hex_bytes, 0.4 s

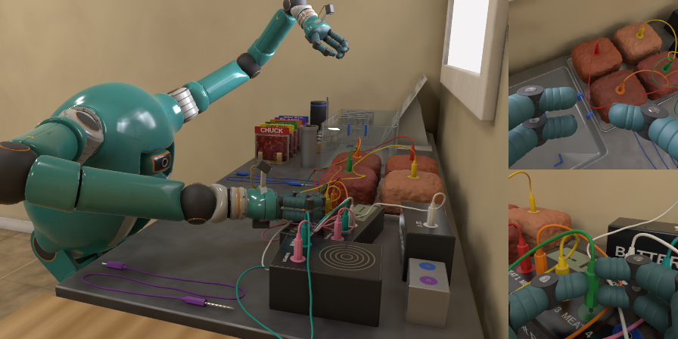R 126 266 745, 99 5 13, 13 -8 -99, 3, tips 0 -12 130, 12 9 131, -12 9 131. L 244 -3 1266, 50 66 -56, -75 0 -66, 22, tips 0 20 130, 12 -20 131, -12 -19 130. Base. Camera 346, 0 26 97, 100 1 0

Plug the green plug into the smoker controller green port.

7DE7FC7F68017F1801FFF800800800800800800800800800800800800800800800D32800800800800800800800800800800800800
